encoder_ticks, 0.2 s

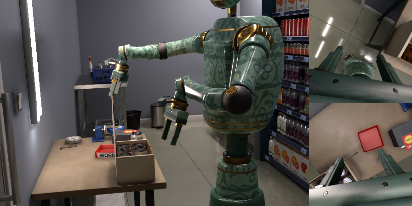R joints 76 54 -77 101 94 -102 100, 521 -320 1142, 32 -14 -94, -38 -92 1, 75. L joints 41 47 -69 130 72 -115 123, 358 191 1025, 34 6 -94, 20 -98 1, 75. Torso joints 500. Base. Camera 651 1542 1417, -17 -97 -18, -98 18 -4
2916,2660,1170,3192,3117,885,3191,75,2519,2578,1259,3522,2862,735,3447,75,500,0,0,2048

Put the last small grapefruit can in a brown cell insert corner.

2892,2680,1171,3211,3093,913,3181,75,2519,2577,1259,3523,2862,734,3449,75,500,0,0,2048
